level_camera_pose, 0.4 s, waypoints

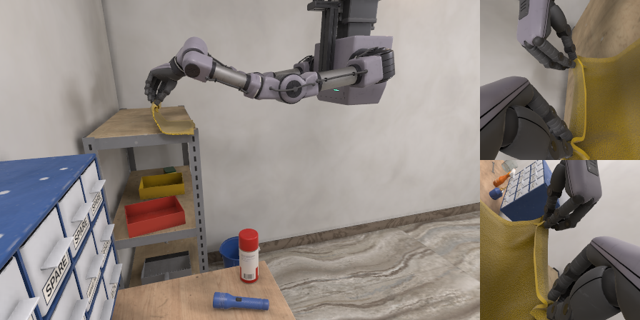R -328 88 1076, -48 87 -13, -17 -24 -96, 1, tips 13 35 125, 21 52 125, 5 51 127, -11 47 122, -28 48 110. L -290 88 933, -51 85 -14, 61 24 -75, 0, tips 14 -38 125, 21 -52 126, 5 -53 126, -11 -47 122, -28 -48 109. Base. Camera 1492, -1 31 95, 100 2 0
R418522519452587487483476404001t500500500i500500500m500500500r500500500l500500500 L428522483449585486561524425000t500500500i500500500m500500500r500500500l500500500 B500500500

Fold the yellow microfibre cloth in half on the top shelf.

R426525521468595492480485403000t503520493i499493497m500492497 L435525485466593491565516426001t503480493i499511496m500506497
